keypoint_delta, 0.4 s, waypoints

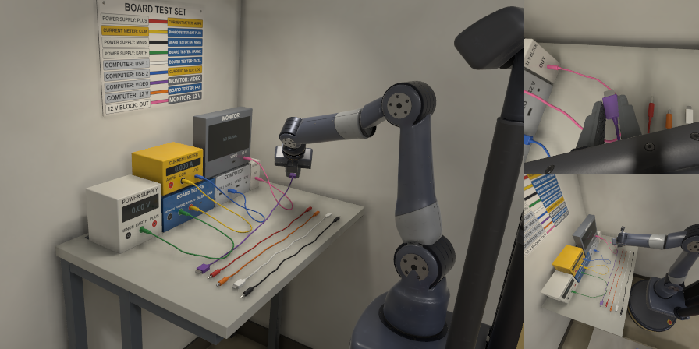R 125 443 1351, 9 75 66, 99 0 -13, 19. Base. Camera 569, 2 32 95, 100 -6 0

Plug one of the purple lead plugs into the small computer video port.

R495458505470499491432499508 B500500500
